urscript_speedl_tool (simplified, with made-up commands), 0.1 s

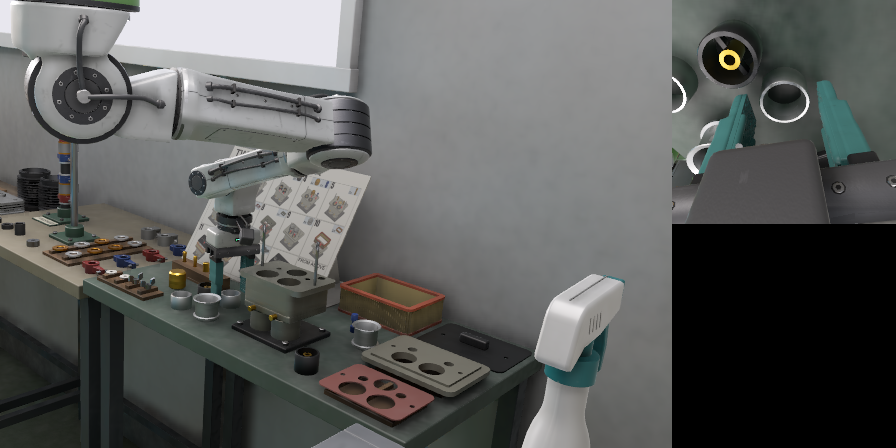R -169 470 1292, 0 100 0, 83 0 56, 52. Base. Camera 1306, 2 24 97, 100 -8 0

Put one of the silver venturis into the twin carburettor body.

speedl(in_tool([0.001, 0.002, 0.008, 0.00, 0.00, 0.00]), a=5)
rq_move(113)
set_base([0.000, 0.000, 0.00])
